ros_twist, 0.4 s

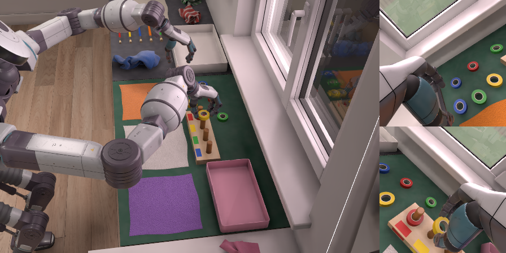R 854 137 111, 1 -1 -100, 93 37 1, 39, tips 22 28 153, 30 87 154, 6 88 154. L 768 461 147, -1 0 -100, -99 -12 1, 62, tips 21 -16 153, 30 -99 155, 5 -99 155. Base. Camera 675 -1175 1287, 7 72 -69, 100 -6 4

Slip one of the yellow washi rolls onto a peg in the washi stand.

right_twist: {linear: {x: 0.001, y: -0.001, z: -0.027}, angular: {x: 0.00, y: -0.01, z: -0.02}}
right_gripper: {position: 0.025}
right_thumb: {thumb_x: 0.000, thumb_y: 0.000, thumb_z: 0.000}
right_index: {index_x: 0.000, index_y: 0.000, index_z: 0.000}
right_middle: {middle_x: 0.000, middle_y: 0.000, middle_z: 0.000}
left_twist: {linear: {x: 0.000, y: 0.000, z: 0.000}, angular: {x: 0.00, y: 0.00, z: 0.00}}
left_gripper: {position: 0.062}
left_thumb: {thumb_x: 0.000, thumb_y: 0.000, thumb_z: 0.000}
left_index: {index_x: 0.000, index_y: 0.000, index_z: 0.000}
left_middle: {middle_x: 0.000, middle_y: 0.000, middle_z: 0.000}
cmd_vel: {linear: {x: 0.000, y: 0.000}, angular: {z: 0.000}}
